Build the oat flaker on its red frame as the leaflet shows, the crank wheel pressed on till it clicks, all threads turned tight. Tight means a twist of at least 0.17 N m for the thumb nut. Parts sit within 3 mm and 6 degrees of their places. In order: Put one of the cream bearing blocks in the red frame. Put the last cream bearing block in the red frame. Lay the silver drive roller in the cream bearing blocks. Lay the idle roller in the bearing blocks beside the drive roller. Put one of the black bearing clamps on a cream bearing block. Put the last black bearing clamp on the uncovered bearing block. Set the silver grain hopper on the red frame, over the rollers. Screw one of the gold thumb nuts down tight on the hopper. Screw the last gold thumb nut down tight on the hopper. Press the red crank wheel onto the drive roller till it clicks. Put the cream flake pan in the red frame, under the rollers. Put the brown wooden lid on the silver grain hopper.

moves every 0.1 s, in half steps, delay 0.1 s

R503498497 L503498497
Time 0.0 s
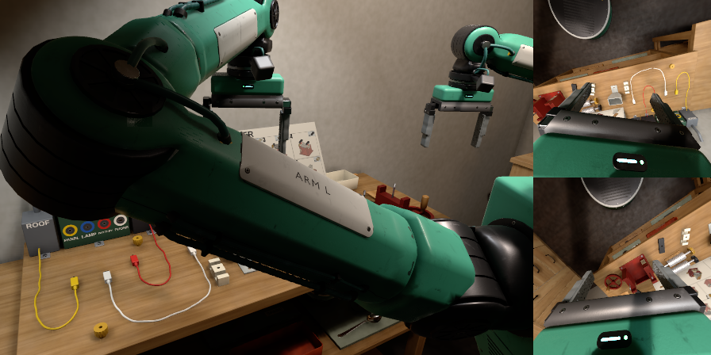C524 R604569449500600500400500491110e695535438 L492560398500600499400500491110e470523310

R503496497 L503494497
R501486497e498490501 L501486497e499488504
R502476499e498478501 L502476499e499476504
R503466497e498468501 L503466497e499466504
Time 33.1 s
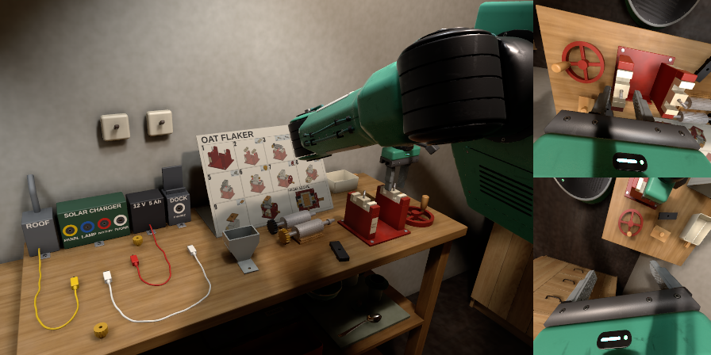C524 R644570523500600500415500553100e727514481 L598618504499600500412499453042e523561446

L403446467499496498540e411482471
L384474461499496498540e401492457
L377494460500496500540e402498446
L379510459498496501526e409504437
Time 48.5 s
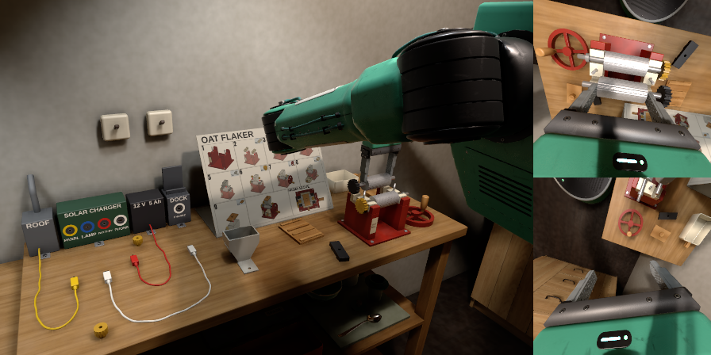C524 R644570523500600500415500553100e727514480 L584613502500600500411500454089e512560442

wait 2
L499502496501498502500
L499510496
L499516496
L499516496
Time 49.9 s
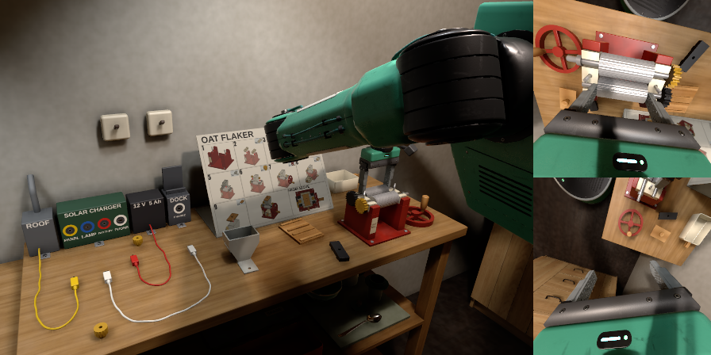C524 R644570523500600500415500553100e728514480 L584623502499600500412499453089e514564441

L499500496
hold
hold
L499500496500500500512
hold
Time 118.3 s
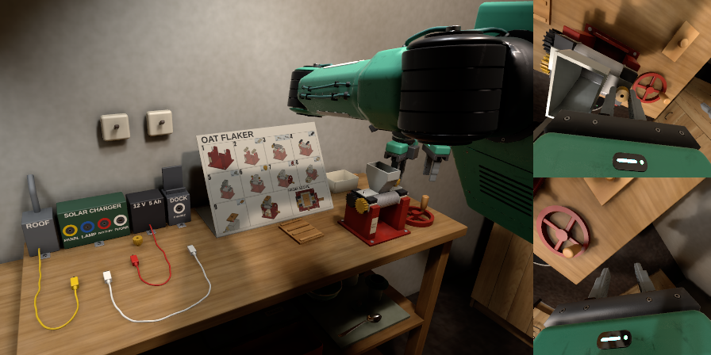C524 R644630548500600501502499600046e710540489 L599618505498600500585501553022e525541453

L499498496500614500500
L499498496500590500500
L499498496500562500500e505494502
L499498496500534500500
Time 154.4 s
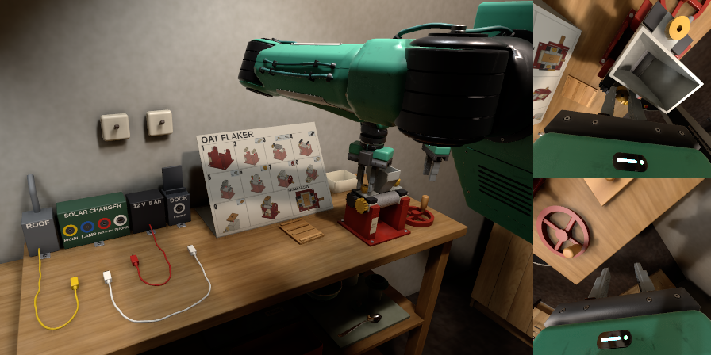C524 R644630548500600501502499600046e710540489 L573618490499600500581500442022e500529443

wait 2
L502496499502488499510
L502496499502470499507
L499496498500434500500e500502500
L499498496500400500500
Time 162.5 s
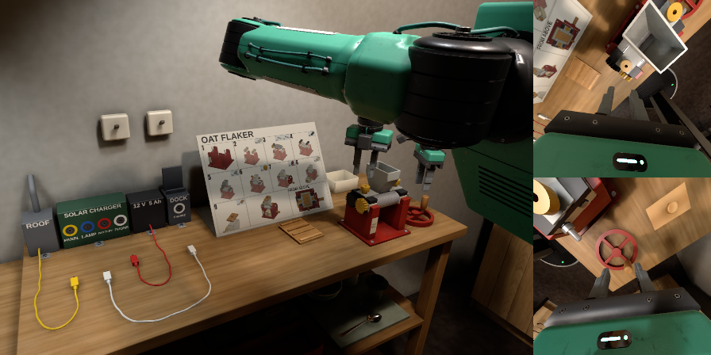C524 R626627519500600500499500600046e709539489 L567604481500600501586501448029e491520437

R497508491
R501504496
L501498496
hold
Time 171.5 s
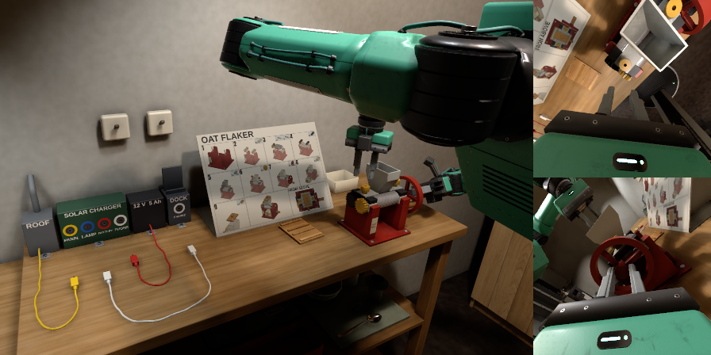C524 R610627505411499453462558572025e711586465 L567604481499600500585501447029e489520436

R477496485
R486496490
R492496495
R497496497
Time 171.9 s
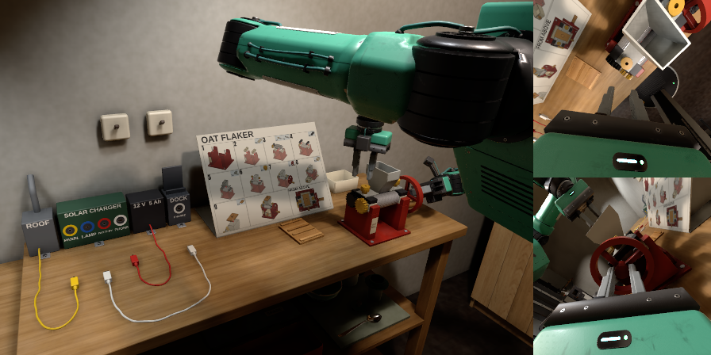C524 R610627505412499453462558572025e711586465 L566604481500600500585500447029e489520436

R499496498
R502496499
R504496501
hold
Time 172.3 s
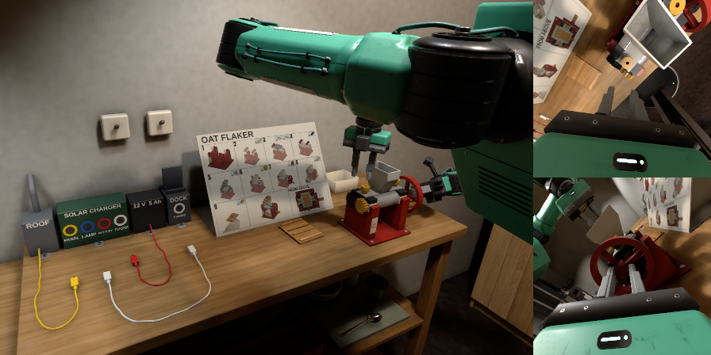C524 R610627505412499453461558572025e711586465 L566604481500600500585500447029e490520436

hold
hold
R502498499500500500517
hold
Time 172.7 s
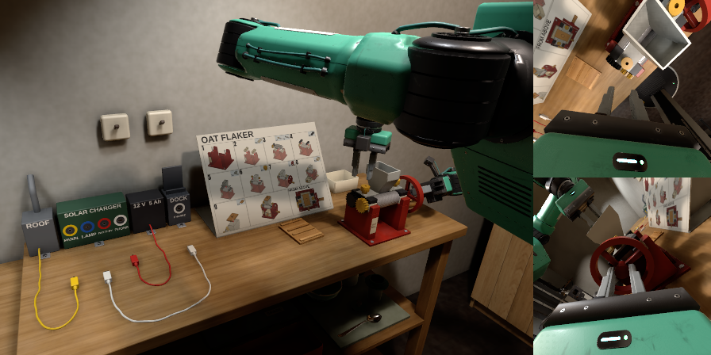C524 R610627506412499453461558572027e711586465 L566604481500600500585500447029e490520436

R504498499
R501498497
R512498504
R534496517
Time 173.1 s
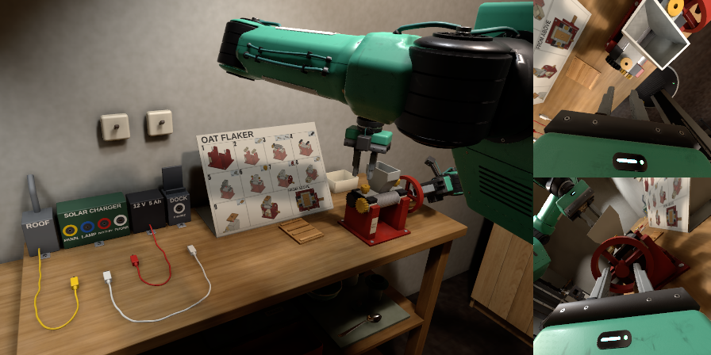C524 R612627506412499453462558572042e712586465 L567604481500600500585500447029e490520436

R544484527502508495500
R534468528506522487500
R519464529508540476496e584452480
R509472535510558464500e596440472
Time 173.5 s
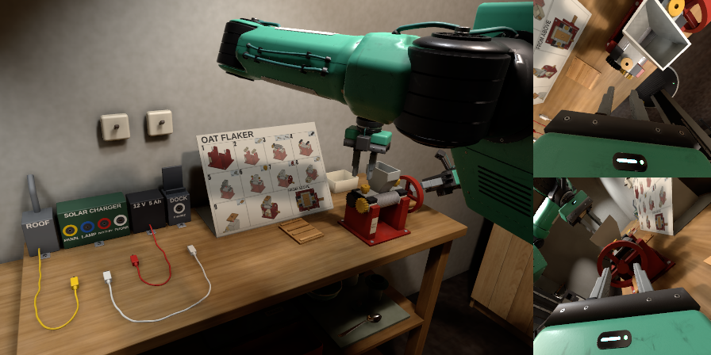C524 R619623512407507464474558577042e719582464 L567604481500600500585500447029e490520436

R506484540507570455500e589432474
R509496542502574452500e568418494
R509498535499562462500e541420513
R507496521498538477500e515446518
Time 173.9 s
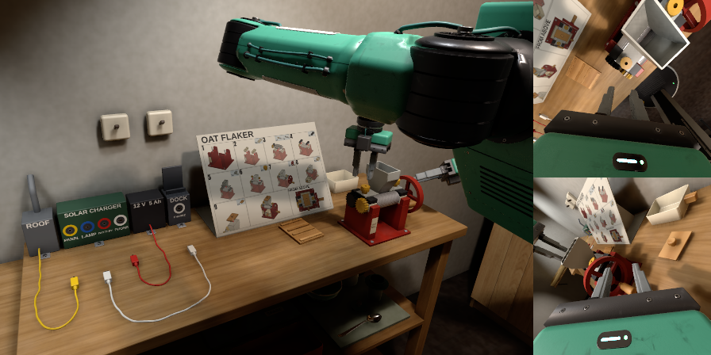C524 R621620521408538512533554577038e737566459 L567604481500600500585501447029e490520436

R503498509498522488500e502464518
R503500508497516491500e496462525
R502500506497514491500e491452533
R502498506497516491500
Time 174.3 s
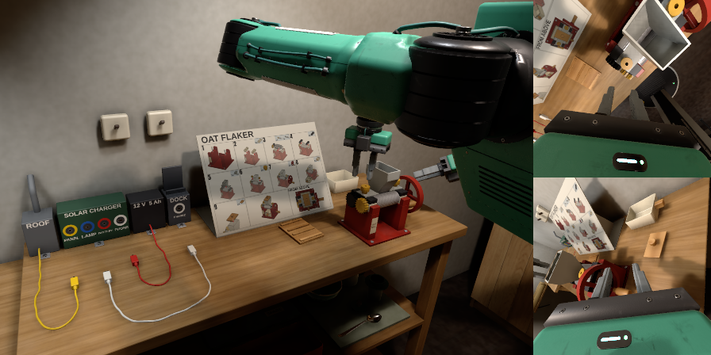C524 R622620524416547526551552569038e740556463 L567604481500600500585500447029e490520436

R497498503497516491500
R499498504497514491500
R501500504497514491500
R506502504496518489500
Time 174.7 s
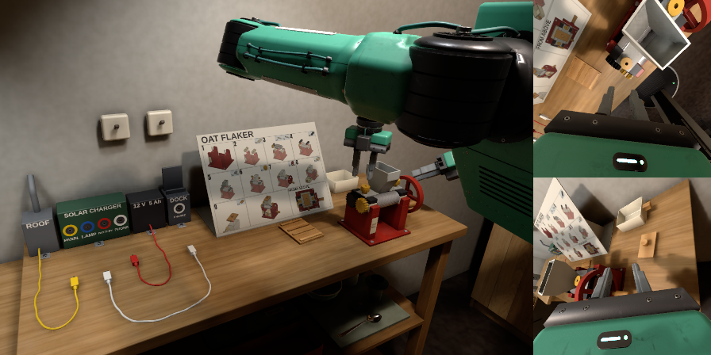C524 R622620526423554535562550560038e733535476 L567604481500600500585500447029e490520436

R510502509492526484500e431406557
R512504515487534481500
R514506516486538478500e413418547
R515504518483540476500e426436535
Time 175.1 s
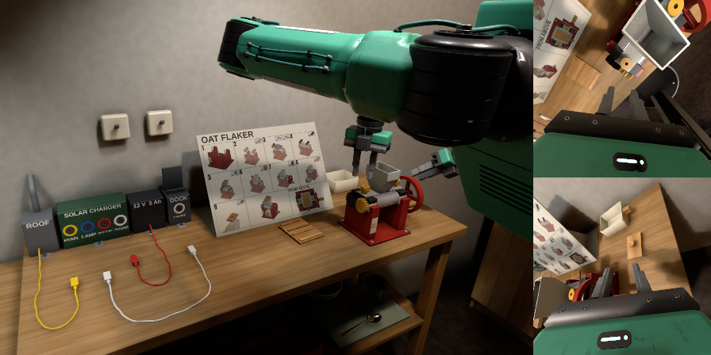C524 R625621530440565547580545540038e718516486 L567604481500600500585501447029e490520436

R515504518479544478500e433458526
R514504514477548478500e430466525
R517510513471554479500e430470523
R515506518465560481500e427472522
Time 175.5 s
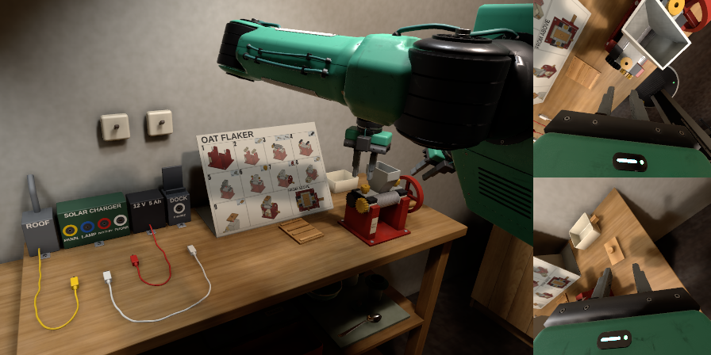C524 R628622534466579551593536507038e709510490 L567604481500600500585500447029e490520436

R516510515462566484500e437492519
R516510515457570488500e469528513
R513510512455570493500e501566508
R514514510451572501500e514588503
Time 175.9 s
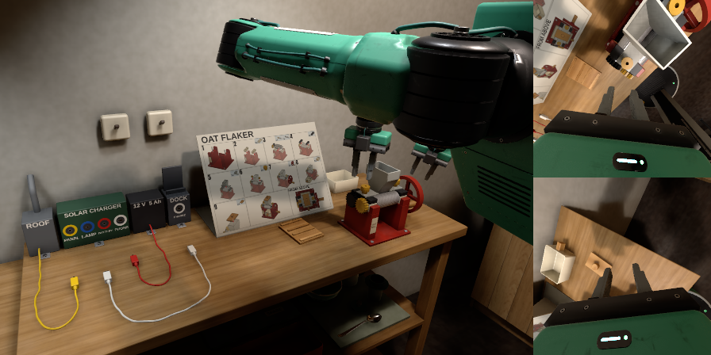C524 R631624538497594534586520452038e698508493 L566604481500600500585500447029e490520436

R513518508455568506500e502578506
R507518508467556508500
R499518504477538508500
R500518500487522505500
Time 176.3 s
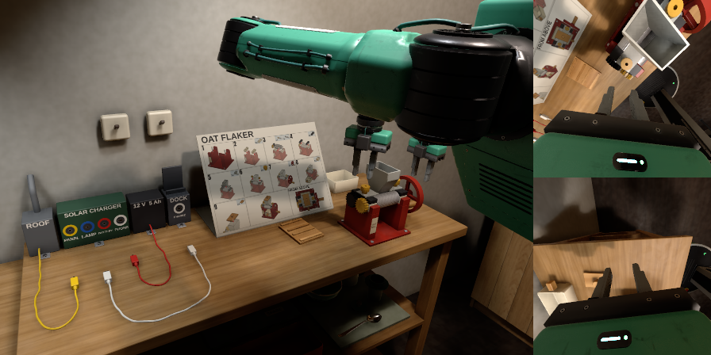C524 R634628540502600504554502416038e700523494 L567604481500600500585501447029e490519436

R500506500494512502500
R499500498
hold
hold
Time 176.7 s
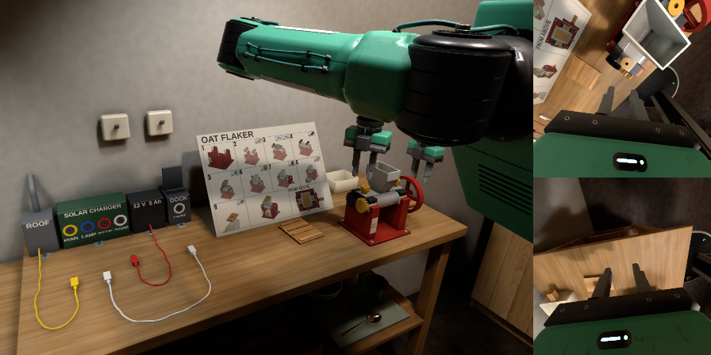C524 R633630541500600499548499412038e699527494 L567604481500600500585500447029e490520436

B500499501
B499492508
B498481520
B498468533
B498457543
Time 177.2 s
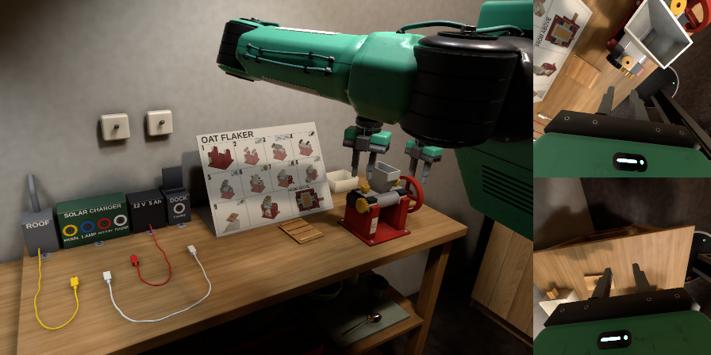C524 R631630542501600500550499413038e699526497 L566604480500600500586500450029e492520434

B497449551
B497443559
B497438564
B497436566
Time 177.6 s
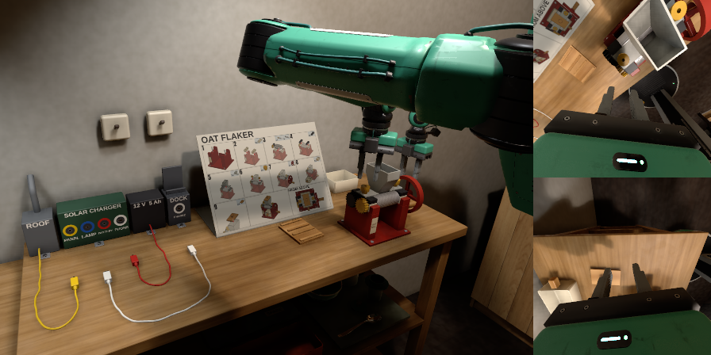C524 R625630548500600500563499422038e698527514 L570604477500600500593501463029e503520420

B497437566
B497439564
B497443559
B498450551
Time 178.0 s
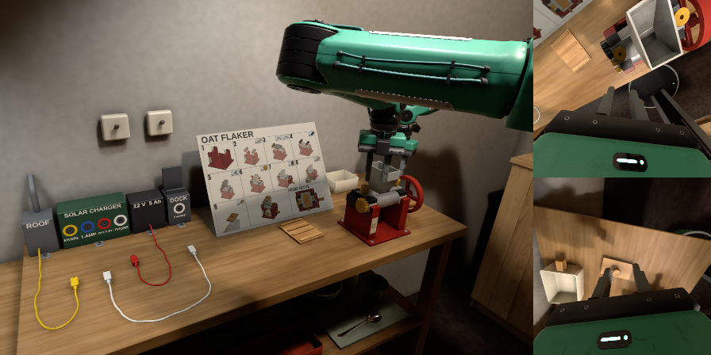C524 R614630555500600500577499436038e692527535 L574604474499600500598501483029e520520404

B498461540
B498471530
B498483518
hold
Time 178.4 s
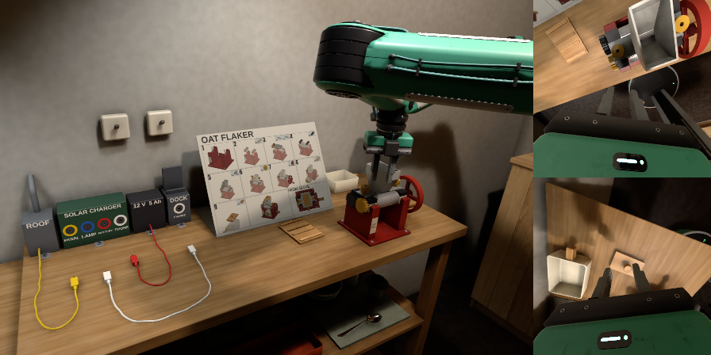C524 R606630558500600500585499447038e686526550 L578604473499600500600501496029e533520396

hold
hold
hold
hold
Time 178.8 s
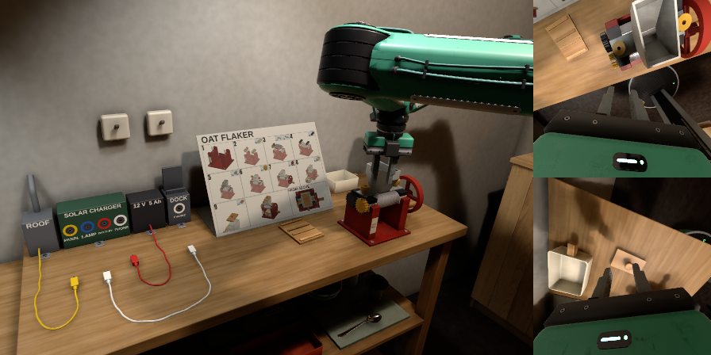C524 R606630557501600500585499448038e686526550 L577604472500600500600500497029e533520396

hold
hold
hold
R481494524496518506500 L487492471
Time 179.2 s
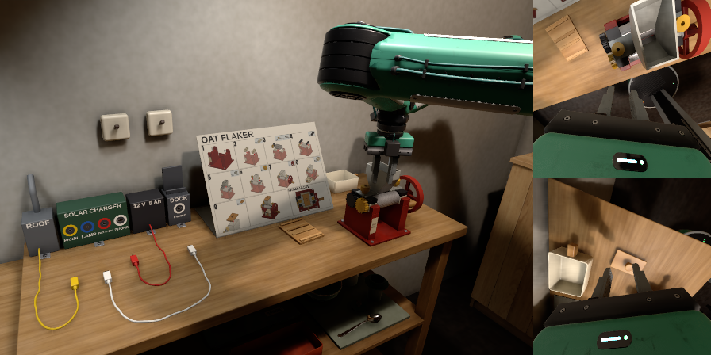C524 R606630558500600500585499447038e686526550 L578604473499600500600501497029e533520396

R459494557490540514500 L472486440
R440500581489556523500 L459484415
R433506590491562527500e460550485 L451484399e478482391
R447516572493550522500e460546483 L447488389
